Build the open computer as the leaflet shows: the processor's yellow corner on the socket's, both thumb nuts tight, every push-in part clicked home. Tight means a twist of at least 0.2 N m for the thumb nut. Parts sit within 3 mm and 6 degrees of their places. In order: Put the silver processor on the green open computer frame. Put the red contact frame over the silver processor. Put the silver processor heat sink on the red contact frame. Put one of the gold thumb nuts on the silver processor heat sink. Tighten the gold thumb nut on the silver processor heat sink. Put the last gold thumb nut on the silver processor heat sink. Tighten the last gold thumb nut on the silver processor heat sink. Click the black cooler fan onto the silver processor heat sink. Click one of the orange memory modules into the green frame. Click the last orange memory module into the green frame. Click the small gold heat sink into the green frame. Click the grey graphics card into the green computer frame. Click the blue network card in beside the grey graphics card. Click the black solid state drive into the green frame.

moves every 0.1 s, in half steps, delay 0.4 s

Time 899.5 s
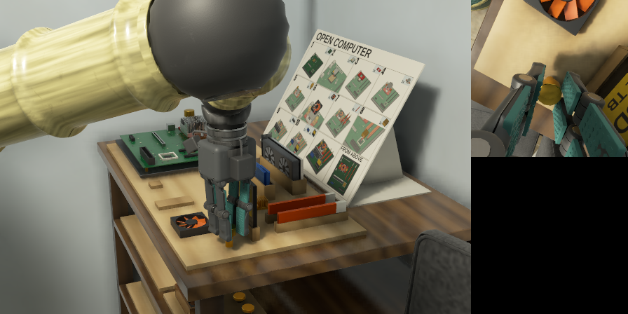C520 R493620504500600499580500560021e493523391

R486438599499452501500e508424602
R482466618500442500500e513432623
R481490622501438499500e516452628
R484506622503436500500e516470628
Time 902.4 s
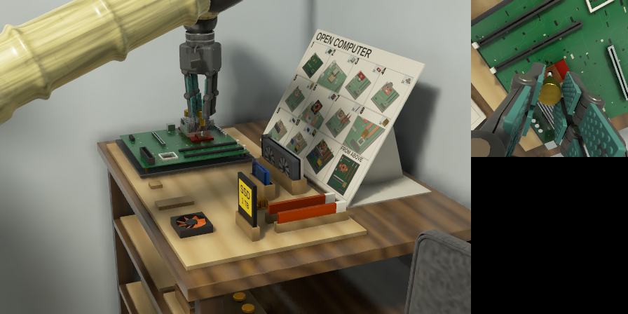C520 R478605621500600500408500539021e490521504

R497506500500500497500
R497510500
R497510500
R497510500
R500510500
R500510500
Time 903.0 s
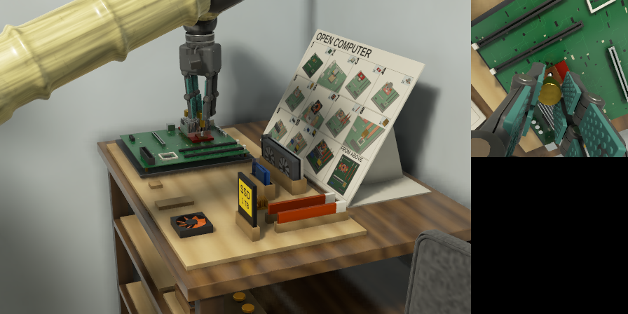C520 R478606621500600500408500539021e490521504

R500510500
R499510501
R497510500
R499506499
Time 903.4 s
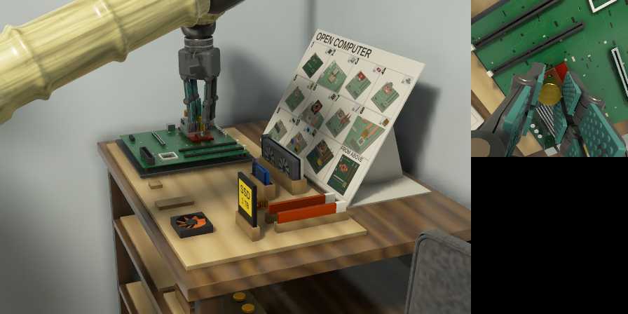C520 R478609621501600500408501539021e490522505

R499506499
hold
hold
R499506499500542500500e497498503
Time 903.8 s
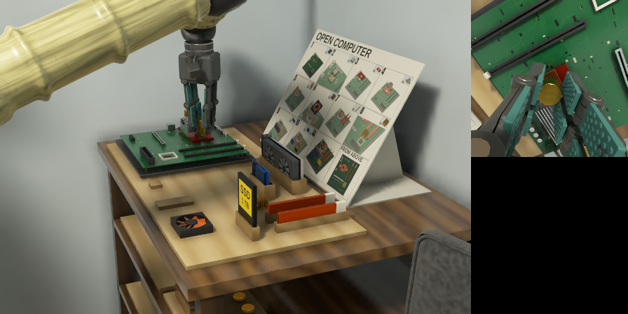C520 R477610621501600500408501539022e490523505

R499506499500586500500
R499506499500604500500
R499506499500608500500e485474507
R499506499500608500500
R499506499501610501500
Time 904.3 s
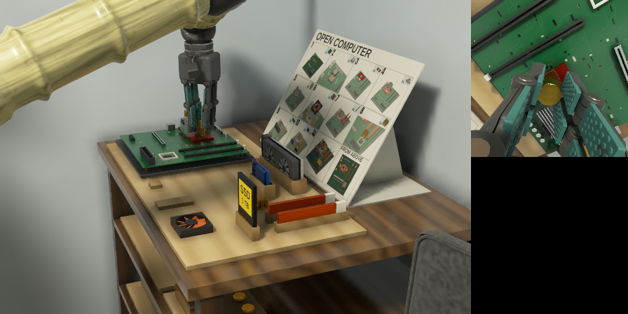C520 R477610621501600500419501558021e489521506

R499506499500610500500e478470509
R499506499500608500500
R501506499500610500500e473468513
R499506499500610500500
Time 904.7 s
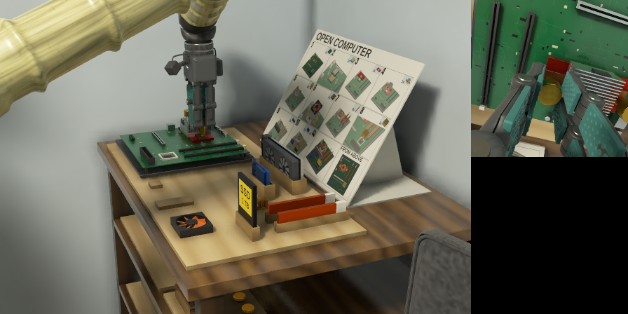C520 R477610621501600500475500597022e486516507

R499504499500610500500e468466516
R500504500500612500500
R501506499499614499500e460464522
R500504500499614499500
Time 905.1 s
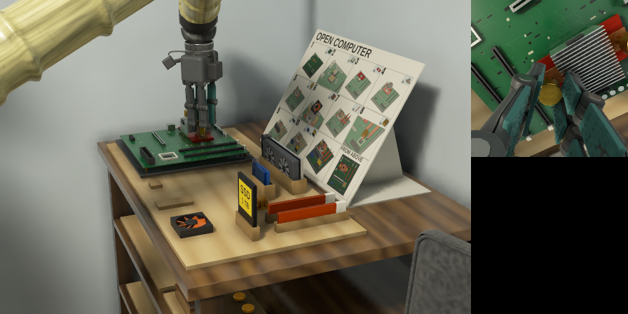C520 R477611621500600500562500578021e479507510

R501504499500614500500
R501504499500614500500e451464525
R501504499499614499500
R501504499499614499500e444470530
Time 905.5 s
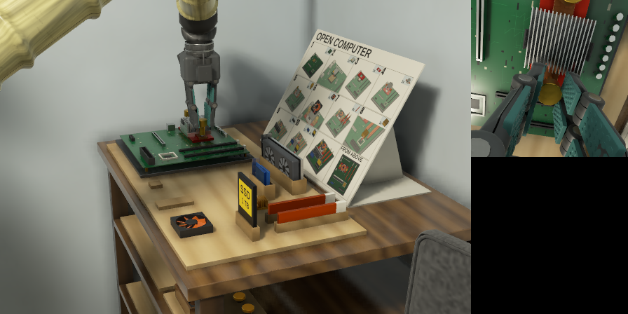C520 R477611621500600500600500506021e471499514

R501504499499616499500
R501504499499616499500
R501504499500614497500e433476536
R501504499500614497500
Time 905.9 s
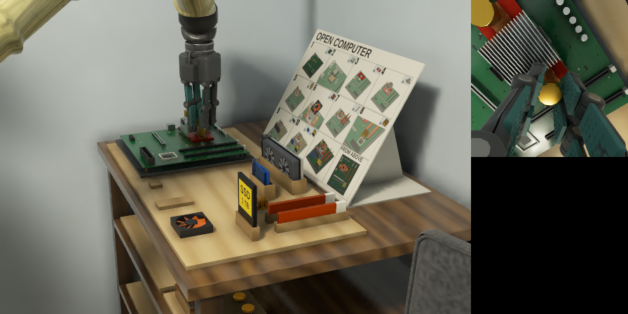C520 R477611621500600500570500429021e460492519

R501504499499614499500
R501504499499614499500e429486540
R501504499499592499500
R501504499499548499500
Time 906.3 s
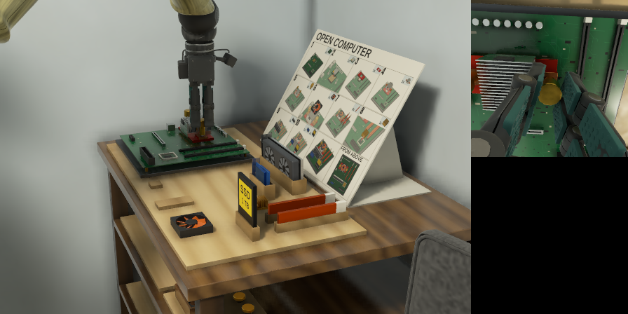C520 R477611621500600500502500400021e450488524

hold
hold
R503502497497494497510
R501500499497482497500
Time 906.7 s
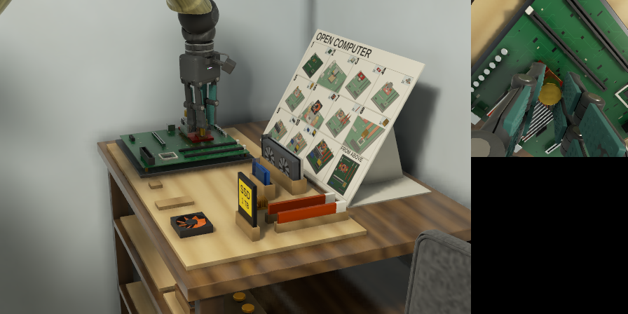C520 R477611621500600500430500429021e437484531

R501500499499444499500
R500500500499406499500e556510470
R500500500499390499500
R500500500500388500500
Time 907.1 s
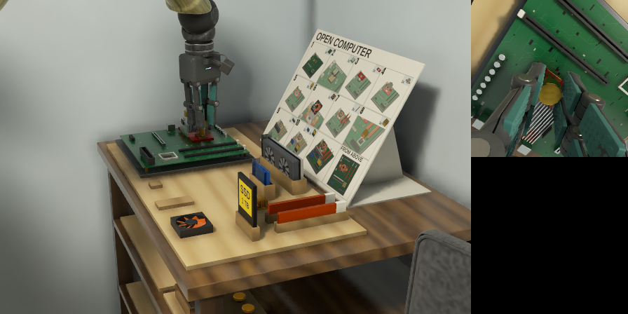C520 R477611621500600500427500432021e436484532

R497500500499388501500
R497500500497388500500e566526468
R500500500500388500500
R500502500500390500500
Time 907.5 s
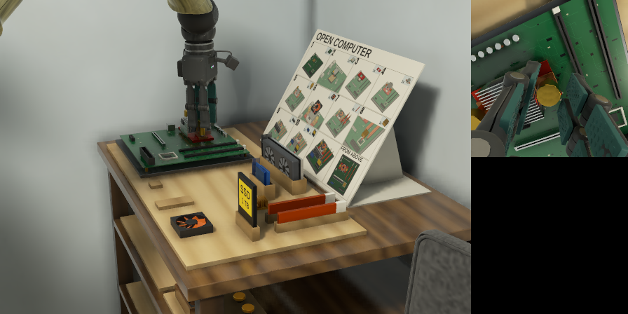C520 R478611621501600500488500401032e449487525

R500500500500388500500e553534473
R497500500499388501500
R500500500499388501500e550538476
R500500500500388500500
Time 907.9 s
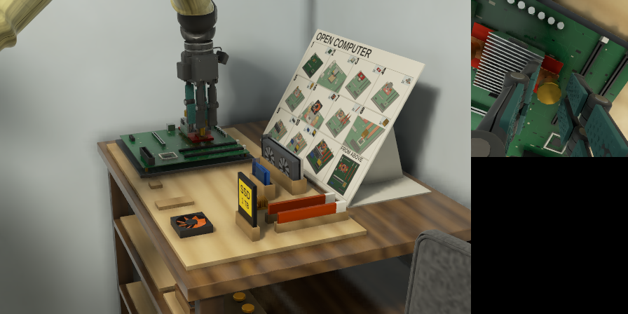C520 R478611621501600500567499426032e462493518

R499500501500390500500e543538480
R497500500500390500500
R500500500500390500500e536538482
R500500500499392499500
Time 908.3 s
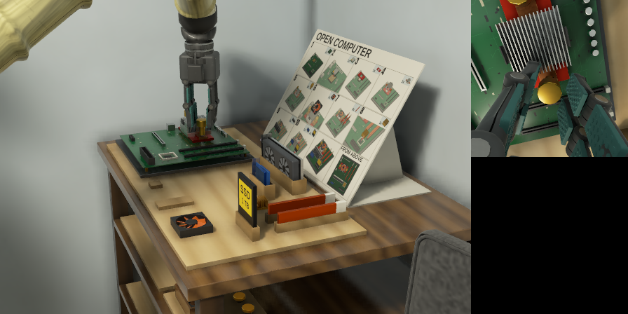C520 R477610621500600499600500501032e472500513

R500500500499394499500e529536486
R497500500500394500500
R499502499499394501500
R500500500500394500500e524534489
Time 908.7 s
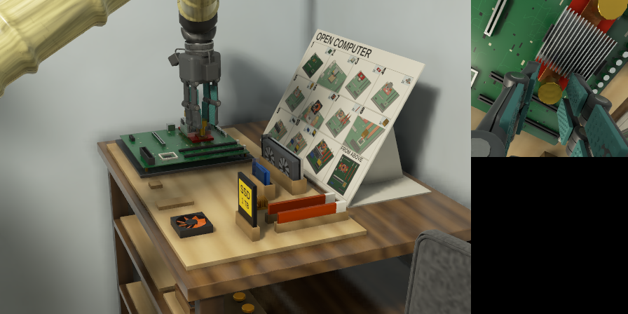C520 R477610621501600500573500568032e479507510

R499500501500394500500
R500500500500394500500e521534492
R500500500500394500500
R499500499500394500500e517530494
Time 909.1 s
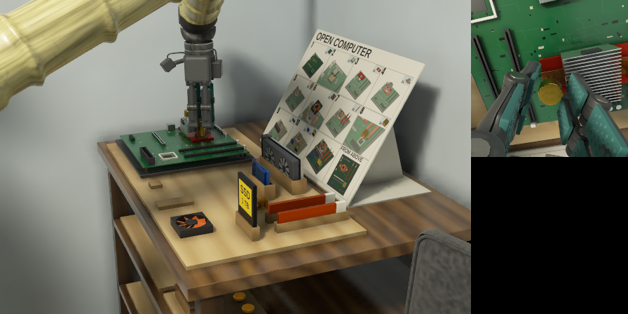C520 R477610621501600499502501600032e484514508

R497500500499418499500
R499500501499460499500
R499500501
hold
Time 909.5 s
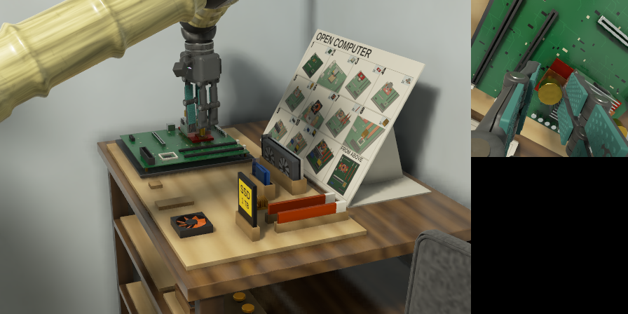C520 R478610621501600500422501563032e490522505

hold
R500500500500500500469
hold
hold
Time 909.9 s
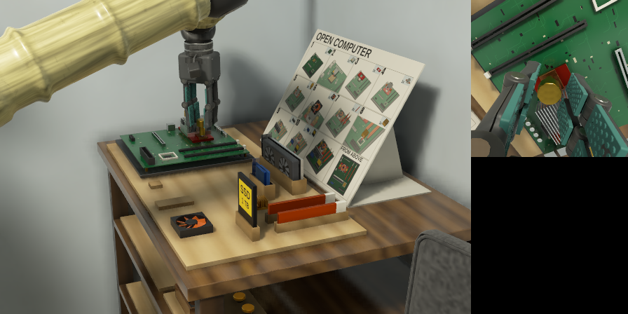C520 R477610621501600500408501539032e490523505

hold
R499500499500506500500
R499500499500540500500e497494500
R500500500501578501500
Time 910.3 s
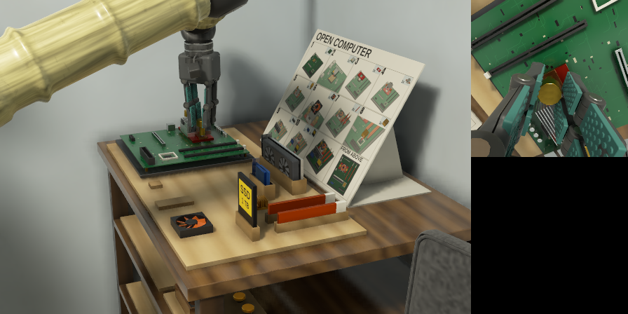C520 R477610621501600500408501539022e490523505

R500500500501600501500e487476505
R500500500500608500500
R500500500500608500500e482470508
R499500499500608500500
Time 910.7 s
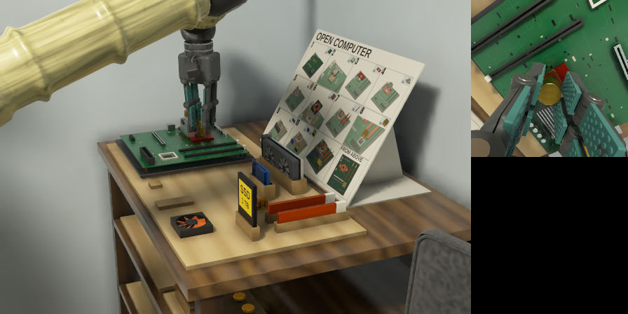C520 R477610621501600500418501557022e489522506

R499500499500608500500e479468508
R499500499501608499500
R500500500501608499500e473464511
R500500500500608500500
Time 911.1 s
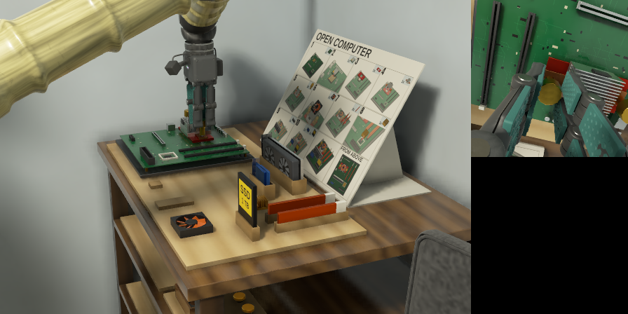C520 R477610621500600500474500597022e486517507

R501500499500608500500e468464514
R500500497499610499500
R499500499499612499500e462464519
R499500499499614499500
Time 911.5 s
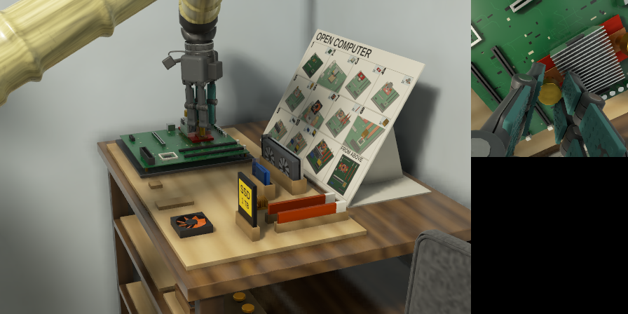C520 R477611621500600500561500579022e480508510

R501500499500614500500
R501500499499614499500e450462524
R501500499499612499500
R501500499499614499500e444466527
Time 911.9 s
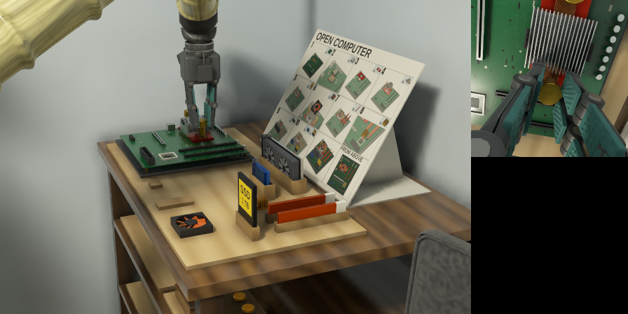C520 R477611621500600500600500507022e472500514

R501500499500614497500
R501500499500612497500
R501500499499612499500e434474534
R501500499499614499500
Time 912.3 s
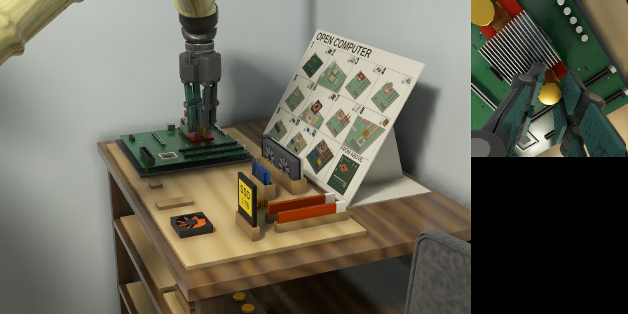C520 R477611621500600500571500429022e461492519

R501500499499614499500e430480536
R501500499499614499500
R501500499498596496500e439490533
R501500499498552496500
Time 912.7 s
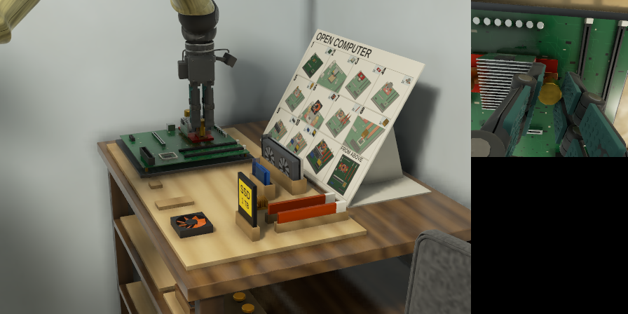C520 R477611621499600500493500400022e448487525

hold
hold
R500500500500500500500
hold
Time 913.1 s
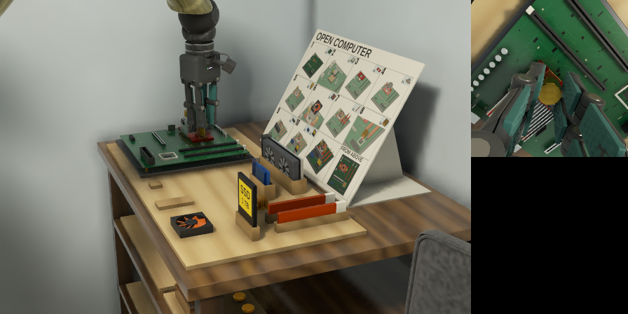C520 R477611621500600500430500429022e438485531

hold
hold
R500500500500500500500
hold
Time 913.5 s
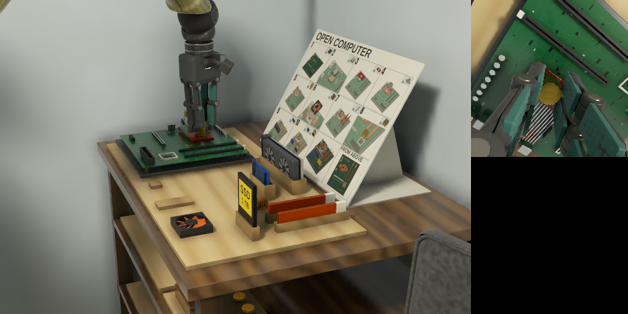C520 R477611621500600500425500434022e437484531

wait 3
R500500500499492499510
R501498499499480499500
R500500500499444499500
R499500499499406499500
R500500500500390500500e566514466
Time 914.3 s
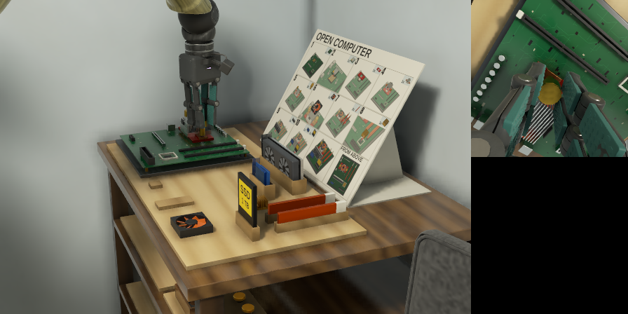C520 R477611621500600500425500434022e437485531

R500500500500388500500
R500500500499388501500e567524467
R497500500497388500500
R499500501499388499500e561532470
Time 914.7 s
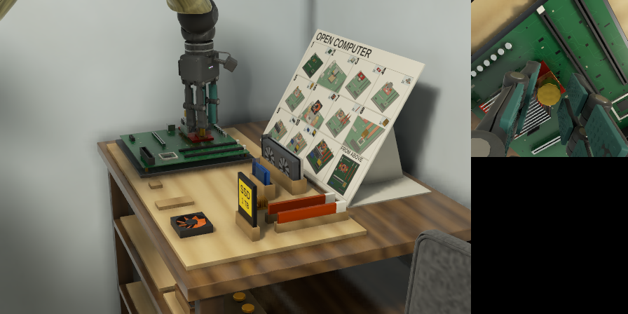C520 R477611621501600500467500406032e447486526

R499500501500388500500
R500502500499388501500
R499502499499390501500
R497500500500390500500e550538476
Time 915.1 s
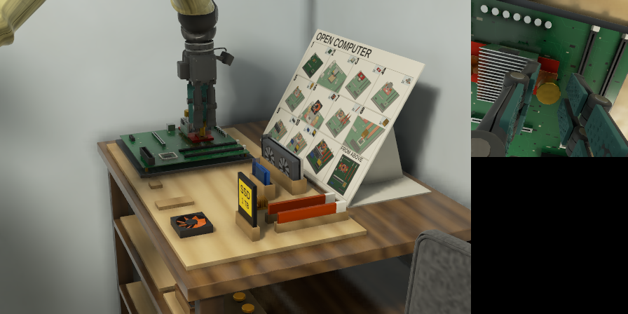C520 R477610621501600499550499413032e460492519

R499500499500388500500
R500500500500388500500
R499500501500388500500e538538483
R499500501499390499500
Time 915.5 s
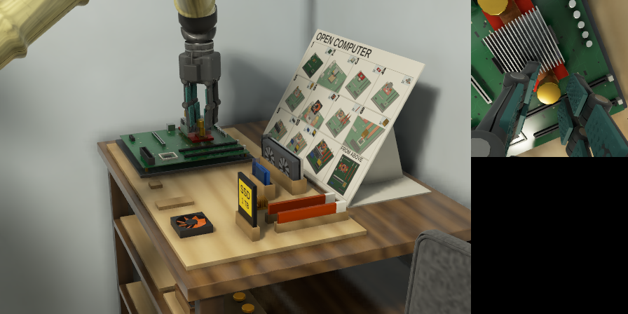C520 R477610621501600500598499479032e471499514

R500502500499392499500e532538486
R499502499499394501500
R500500500499394501500e528536488
R499500501500394500500
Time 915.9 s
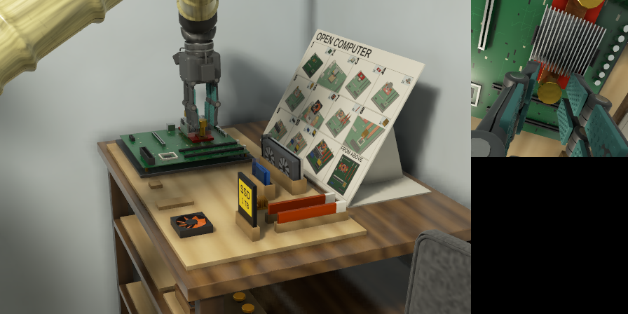C520 R477610621501600500586499551032e478505511

R497500500500394500500e522534491
R497500500500394500500
R500500500500394500500e518532492
R500500500499392499500
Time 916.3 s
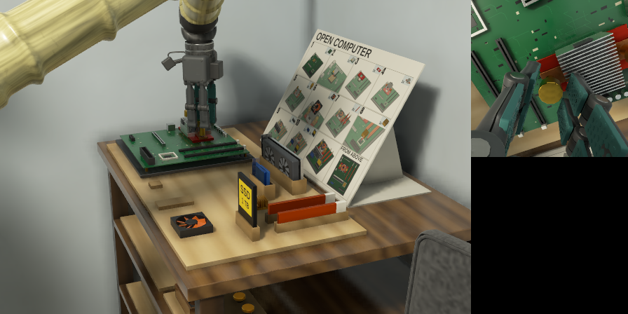C520 R478610621501600500512500599032e485515507

R500500500499392499500e515530495
R497500500500418500500
R500502500500462500500
hold
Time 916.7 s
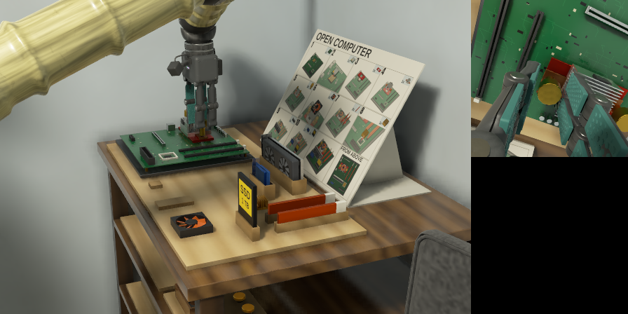C520 R477610621500600500445500583032e488520506

hold
R500500500500500500469
hold
hold
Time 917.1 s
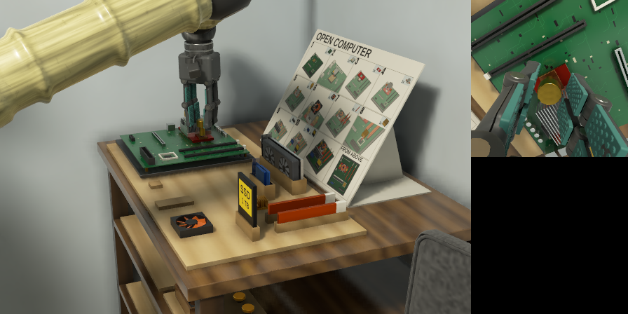C520 R477610621501600500408501539032e491524505

hold
R500500500500508500500
R500500500500544500500
R500500500500582500500e490482505
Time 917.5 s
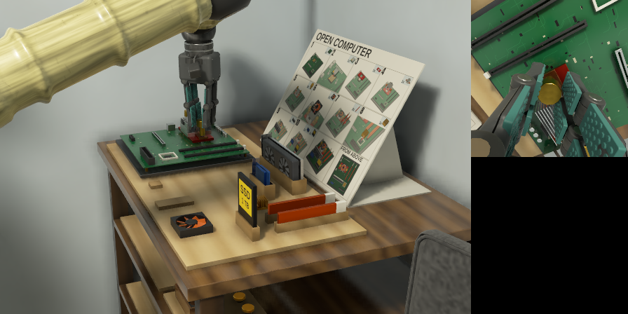C520 R477610621501600500408501539022e491524505

R499500499500600500500
R499500499500602500500e486474506
R499500499500604500500
R500500500500606500500e480470509
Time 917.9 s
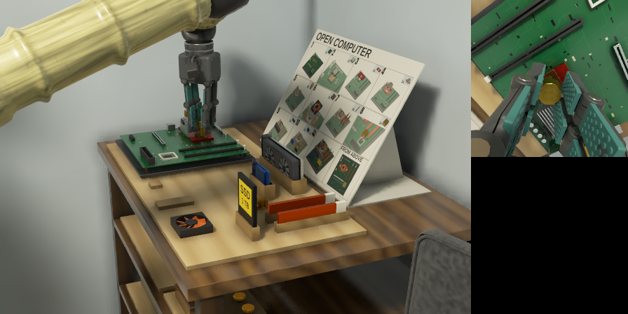C520 R477610621501600500414501552022e490523505

R500500500500608500500
R500500500500608500500e476466511
R499500499500608500500
R499500499499608499500e472466512
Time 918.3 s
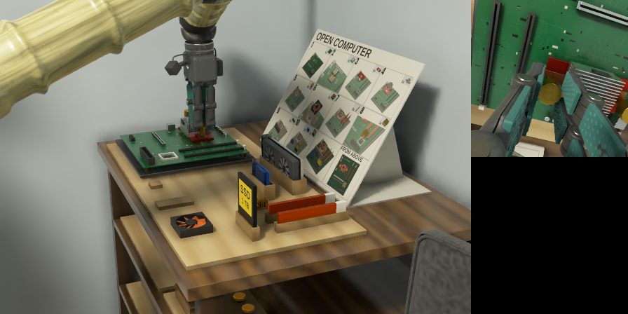C520 R477611621500600500484500599022e486516507

R499500499499608499500
R499500499500610500500e465464517
R499500499499612499500
R500500500499614499500e460462520
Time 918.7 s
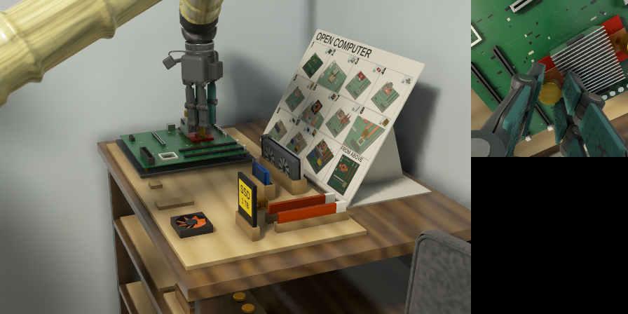C520 R477611621500600500561500579022e480509510

R500500500499614499500
R500500500500614500500
R500500500501614499500e448462523
R500500500500612497500
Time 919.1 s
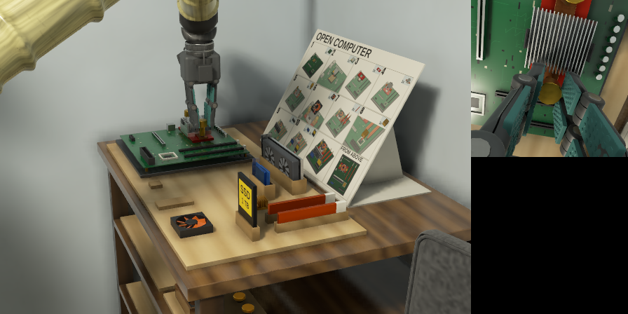C520 R477611621500600500600500508022e473501513

R500500500499612499500
R500500500499614499500e441470530
R501500499499614499500
R501500499499614499500
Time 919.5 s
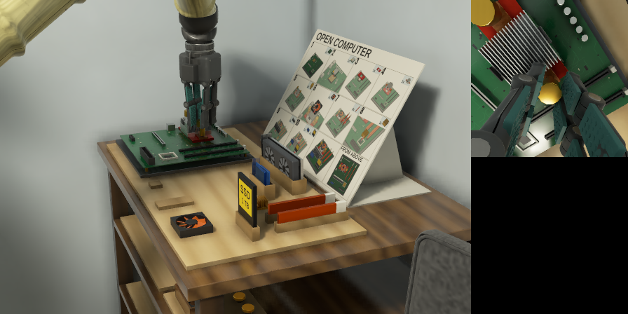C520 R477611621500600500570500429021e462493518

R501500499500612497500e430480536
R501500499500612497500
R501498499499596499500
R501498499499552499500
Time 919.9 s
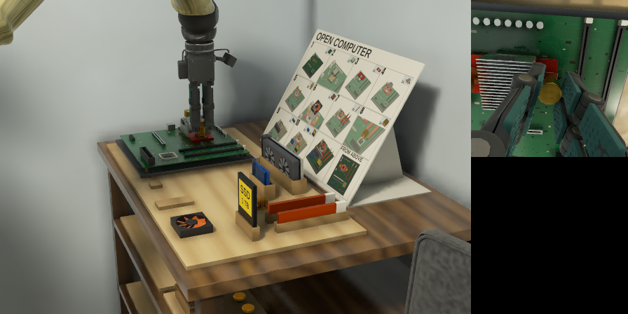C520 R477611621500600500492500400021e449487525

hold
hold
R500500500500500500500
hold
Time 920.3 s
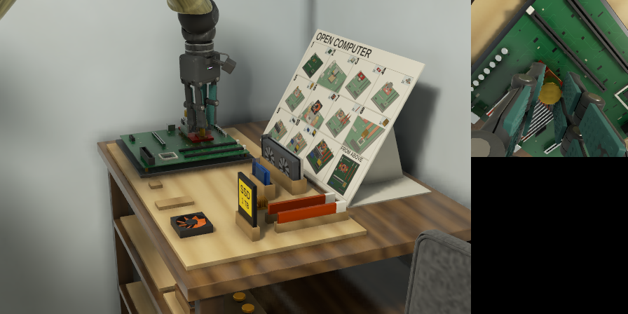C520 R477611621500600500430500428021e439485530

hold
hold
R500500500500500500500
hold
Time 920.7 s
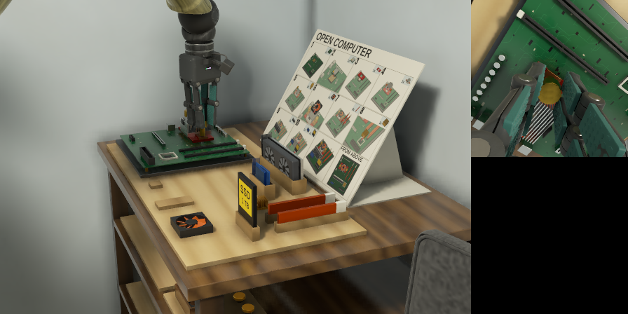C520 R477611621500600500425500434021e438485531

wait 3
R500500500499494499510
R501500499499480499500
R501500499499444499500
R500500500499408499500
R500500500500390500500e566516466
R499500499499388501500
R499500499497388500500e567524467
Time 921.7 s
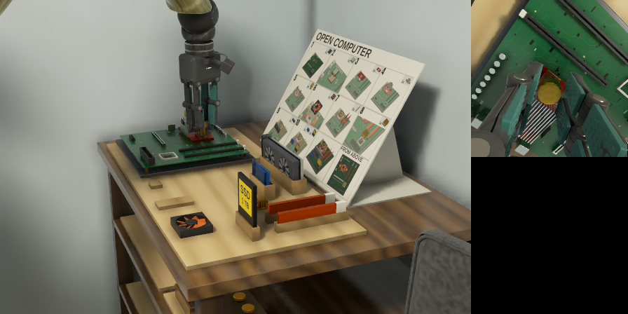C520 R477611621500600500434500425032e440485529

R499500501500388500500
R499500501500388500500
R500500500500388500500e556532473
R499500499499390501500
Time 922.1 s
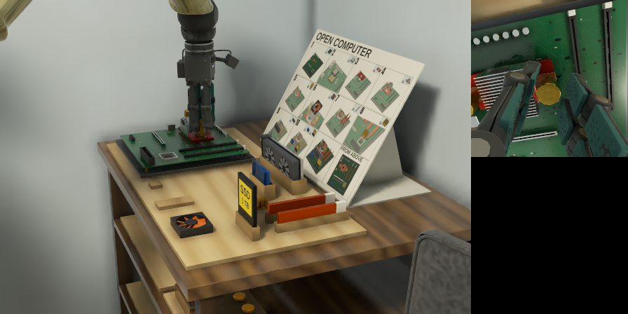C520 R477611621501600500499500400032e451488524

R500500500499390501500e550538476
R499500501499388499500
R499500501499388499500e545538479
R499500499500388500500
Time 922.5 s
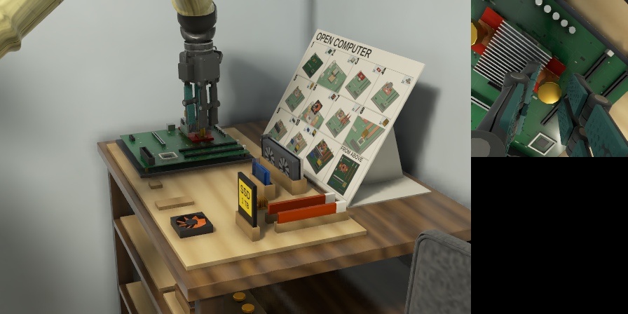C520 R477610621501600500574499433032e463494518

R500502500499388501500
R500502500500390500500e534538485
R499500501500394500500
R499500499500394500500e529536486
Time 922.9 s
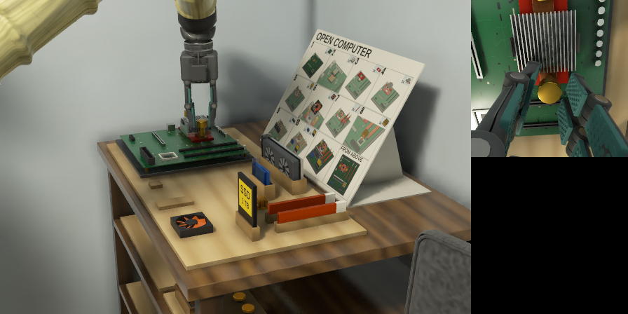C520 R477610621501600499599499511032e474502513

R499500499500394500500
R499502501499394499500e525538491
R499498501499394499500
R500500500499394501500
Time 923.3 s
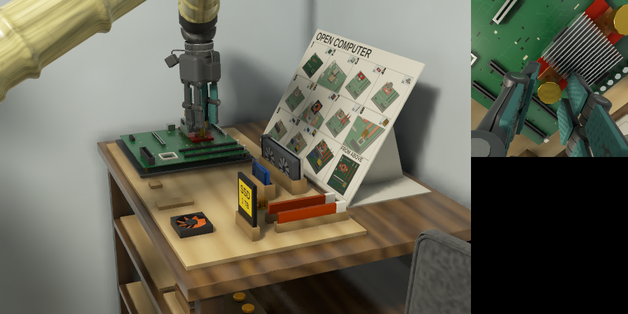C520 R477610621501600500558500581032e481509509

R499500499499392501500e518532492
R500502500500392500500
R500500500500394500500e517530494
R497500500500418500500
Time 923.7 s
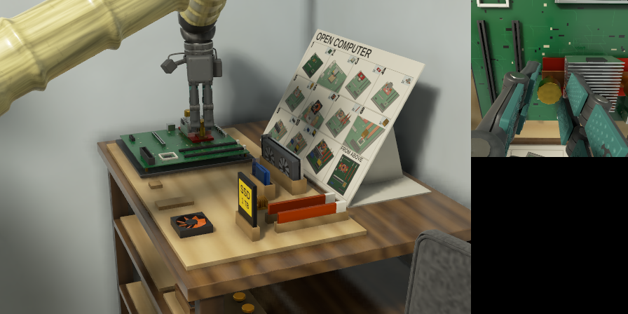C520 R477610621501600500472501596032e487518507

R499500501500460500500
hold
hold
hold
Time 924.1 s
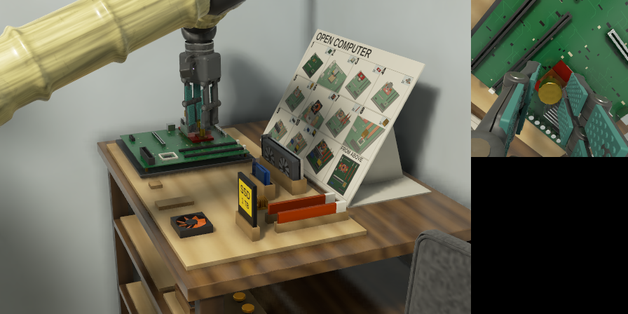C520 R477610621501600500412501548032e491524505

R500498500500502500469
hold
hold
hold
